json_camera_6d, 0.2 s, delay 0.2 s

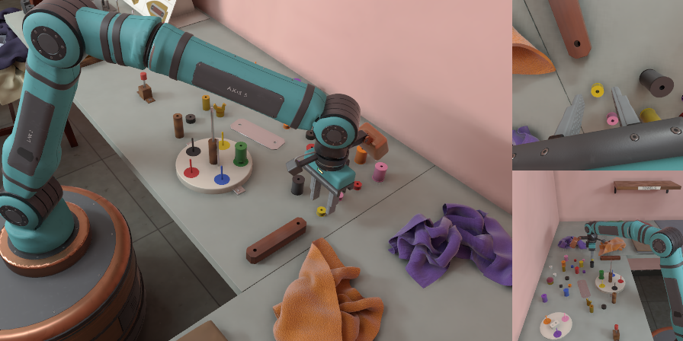R 149 69 1062, -2 73 69, -58 -57 58, 42. Base. Camera 817, 3 -73 -69
{"arm": {"position": [0.149, 0.069, 1.062], "rotation": [-0.813, 0.386, -0.436, -0.582, -0.569, 0.581], "gripper": 0.042}, "base": [0.000, 0.000, 0.000]}

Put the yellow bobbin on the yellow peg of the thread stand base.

{"arm": {"position": [0.149, 0.074, 1.067], "rotation": [-0.814, 0.386, -0.435, -0.581, -0.569, 0.582], "gripper": 0.042}, "base": [0.000, 0.000, 0.000]}
